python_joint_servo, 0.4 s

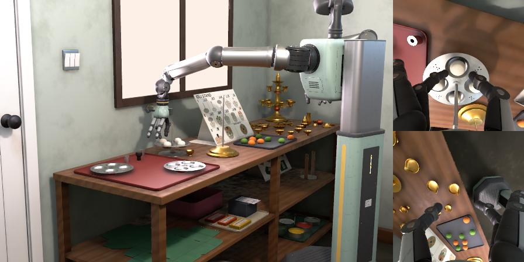R joints 126 60 -131 108 -77 14 -47, 486 -385 200, -1 0 -100, -100 0 1, 64, tips 0 -42 145, 23 99 132, 0 40 147, -23 99 132. L joints 97 44 -137 40 -63 35 -150, 596 595 93, 1 -1 -100, 46 -89 1, 39, tips 0 30 145, 23 -100 132, 0 -28 147, -23 -99 132. Torso joints 734. Base. Camera -1433 1884 532, 79 -58 -17, -59 -81 0
right.servo_j([2.198, 1.047, -2.279, 1.879, -1.339, 0.241, -0.821])
right.gripper.move(0.064)
right.move_thumb(0.000, -0.042, 0.145)
right.move_index(0.023, 0.099, 0.132)
right.move_middle(0.000, 0.040, 0.147)
right.move_ring(-0.023, 0.099, 0.132)
left.servo_j([1.690, 0.776, -2.392, 0.696, -1.099, 0.614, -2.624])
left.gripper.move(0.039)
left.move_thumb(0.000, 0.030, 0.145)
left.move_index(0.023, -0.100, 0.132)
left.move_middle(0.000, -0.028, 0.147)
left.move_ring(-0.023, -0.099, 0.132)
torso.move(0.734)
base.move(0.000, 0.000, 0.000)

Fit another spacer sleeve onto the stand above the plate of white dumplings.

right.servo_j([2.196, 1.045, -2.279, 1.876, -1.338, 0.241, -0.821])
right.gripper.move(0.065)
right.move_thumb(0.000, -0.043, 0.145)
right.move_index(0.023, 0.103, 0.128)
right.move_middle(0.000, 0.041, 0.147)
right.move_ring(-0.023, 0.103, 0.128)
left.servo_j([1.761, 0.827, -2.319, 0.763, -1.187, 0.518, -2.655])
left.move_index(0.023, -0.102, 0.129)
left.move_ring(-0.023, -0.102, 0.129)
